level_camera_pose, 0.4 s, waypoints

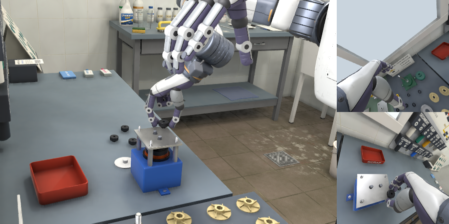R 12 367 825, 1 100 -1, -96 1 27, 28, tips 16 26 124, 24 69 126, 6 68 125, -10 41 59, -22 41 53. L 64 115 475, 0 100 0, 92 0 40, 96, tips 15 12 123, 21 -106 124, 4 -106 125, -13 -107 122, -28 -104 102. Base. Camera 505, 2 38 92, 100 -6 0
R503592456501600499404501527028t500500500i500500500m500500500r500500500l500500500 L516529369500600500592500540096t500500500i500500500m500500500r500500500l500500500 B500500500

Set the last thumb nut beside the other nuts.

R503592456500600500465500594029t499499500i501499500r500500505l500499505
